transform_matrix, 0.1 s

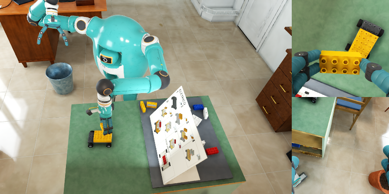R 306 -260 1193, 57 29 -77, 68 -69 25, 126, tips 0 -75 146, 12 74 147, -12 74 147. L 595 240 1066, 18 3 -98, -65 -74 -15, 57, tips 0 37 145, 12 -37 147, -12 -37 147. Base. Camera 1075 598 1964, -62 -22 -75, -41 91 8
right matrix: 0.457 0.683 0.570 0.306 0.666 -0.688 0.289 -0.260 0.590 0.248 -0.769 1.193; gripper: 0.126; thumb: 0.000 -0.075 0.146; index: 0.012 0.074 0.147; middle: -0.012 0.074 0.147
left matrix: 0.736 -0.652 0.184 0.595 -0.667 -0.744 0.031 0.240 0.117 -0.145 -0.982 1.066; gripper: 0.057; thumb: 0.000 0.037 0.145; index: 0.012 -0.037 0.147; middle: -0.012 -0.037 0.147
base: 0.000 0.000 0.000

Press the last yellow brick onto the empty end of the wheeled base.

right matrix: 0.456 0.683 0.570 0.306 0.666 -0.687 0.290 -0.260 0.590 0.247 -0.768 1.193
left matrix: 0.610 -0.786 0.100 0.599 -0.791 -0.612 0.009 0.199 0.054 -0.085 -0.995 1.032; gripper: 0.043; thumb: 0.000 0.008 0.137; index: 0.012 -0.013 0.142; middle: -0.012 -0.013 0.141
